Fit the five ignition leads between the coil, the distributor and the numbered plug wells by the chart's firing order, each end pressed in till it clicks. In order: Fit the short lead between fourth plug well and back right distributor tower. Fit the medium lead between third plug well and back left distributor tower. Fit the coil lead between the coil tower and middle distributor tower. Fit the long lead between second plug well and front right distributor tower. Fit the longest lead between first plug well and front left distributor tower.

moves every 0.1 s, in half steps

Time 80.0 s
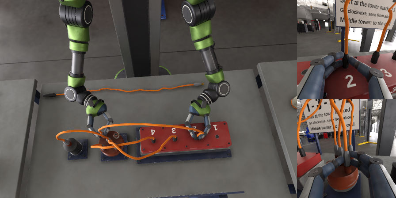C565 R448721315532500405405498468011t500486643i512515646m488514645e429657418 L547722312481509402402504520010t500513644i512486646m488485646e546656418

R500494500498500501500t500498500i500502500m500502500 Lt500502500i500499500m500499500
Rt500498500i500503500m500503500 Lt500503500i500498500m500498500
Rt500499500 L498498501t500503500i500496499m500497499
Rt500499500 Lt500505500i500495499m500495499
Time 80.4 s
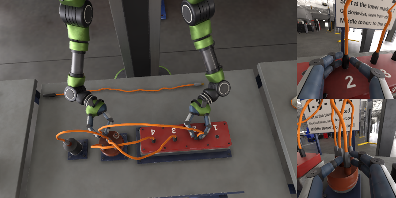C565 R448720315532499405405498469017t500483644i512518646m488517646e429657419 L547722312481509402402504520017t500516644i512483647m488482647e546656418

Lt500505501i500496500
R499500503 Lm500498500
hold
Lt500502500
Rt500499500i500502500m500501500
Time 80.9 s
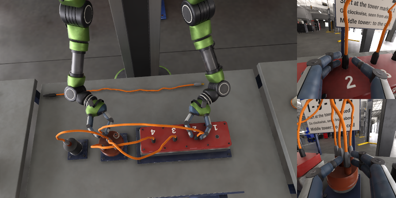C565 R448721315532499405405498469019t500482644i512518646m488518646e429657419 L546722312481509402402504520026t500522645i512479647m488479646e546656418

Rt500497501m500502500 L500498504t500501500
R494492513502496503500i500502500 L503492512502504496500
R486480530505490511500t500497501m500502501 L506482527506510491500
R474472548511484521500t500498501 L509472544513516482500
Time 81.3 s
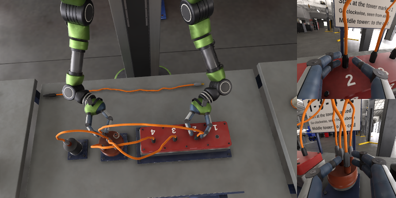C565 R447719317534502406406495466024t500479645i512520646m488520646e429657421 L547721314478512403403506523026t500522645i512479647m488479646e545656420

R459470559515478531500 L512466559520522475500
R448478564520476535500 L514468570524524471500
R438492563522476538500 L515476571526526469500
R432506558522476538500 L515488569526524469500
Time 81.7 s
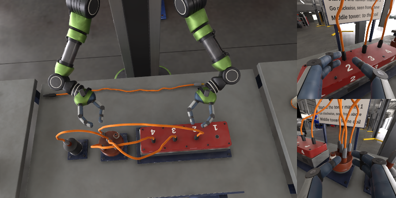C565 R439716327544519412414482452025t500478645i512521646m488521647e434657431 L549716325468528409409517537026t500522645i512479647m488479646e540657430

R430516554523476540500 L514498567527524468500
R428520551523476540500 L513506565527524468500
R427522549523476540500 L513512565527526468500
R425524550523476540500 L511518566526526469500
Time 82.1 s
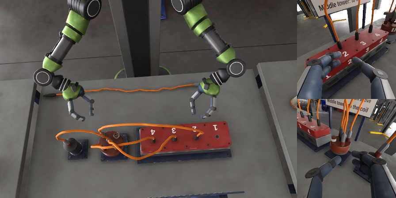C565 R428720335549539422426471439025t500478645i512521646m488521647e435657430 L551718335463547420419525552026t500522645i512479647m488479646e536657434

R427524549523476540500 L511520566526526469500
R428524551525476539500 L511524566527524468500
R429522548525476539500 L512526563527524468500
R429522548525476539500 L512528563527524468500
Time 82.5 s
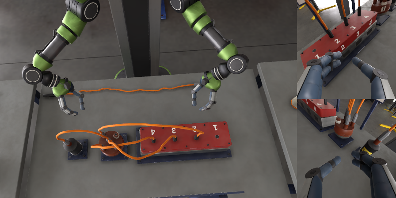C565 R416724343548559435442466426025t500478645i512521646m488521647e434657428 L552722346462564433431530566026t500522645i512479647m488479646e535657436

R429522548523476540500 L512530563528524470500
R430522550523476540500 L510530565528524470500
R430522550523476540500 L510528565527524468500
R430522550525476539500 L510528565527524468500
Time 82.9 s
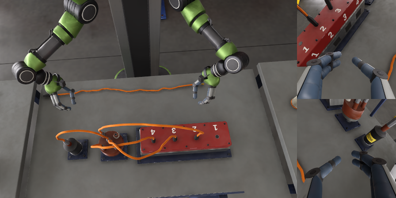C565 R405729351541576449460465415025t500478645i512521646m488521647e432657426 L554728356467579448446529579026t500522645i512479647m488479646e534656438

R429522548525476539500 L511528566527524468500
R429522548525474539500 L511528566527524468500
R430522550523474540500 L512528563527524468500
R431522549523474540500 L512528563528526470500
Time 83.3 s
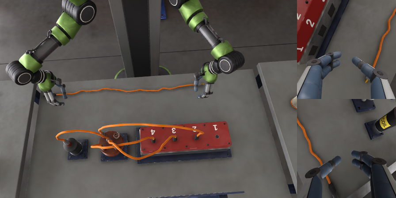C565 R393733360529589465478470407025t500478645i512521646m488521647e431657424 L556732367476590465462524589026t500522645i512479647m488479646e533656441

R431522549523474540500 L510530565528526470500
R433524548525474539500 L511530566528524470500
R433528548526476540500 L511532566527524468500
R436532548523476540500 L512532563527524468500
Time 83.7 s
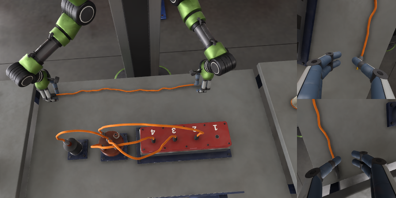C565 R382737367512597480497480402025t500478645i512521646m488521647e430657423 L558738378488598482479515597026t500522645i512479647m488479646e533656444

R439534546523476540500 L511534562526524469500
R448534541520478535500 L509532556523522473500
R458532534518480529500 L509528547518518476500
R470524524513486520500 L506520532514514484500
